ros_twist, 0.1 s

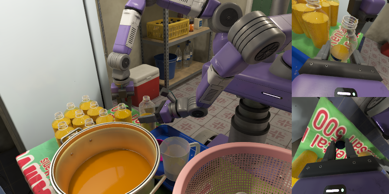R 409 -401 42, 0 0 -100, -77 64 0, 31. L 407 -273 62, 39 -84 -37, -91 -42 0, 59. Camera 858 252 539, -58 -65 -49, -72 69 -6

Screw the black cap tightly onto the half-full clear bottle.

right_twist: {linear: {x: 0.001, y: -0.001, z: 0.226}, angular: {x: -0.01, y: -0.01, z: 0.13}}
right_gripper: {position: 0.025}
left_twist: {linear: {x: 0.000, y: 0.000, z: 0.000}, angular: {x: 0.00, y: 0.00, z: 0.00}}
left_gripper: {position: 0.053}
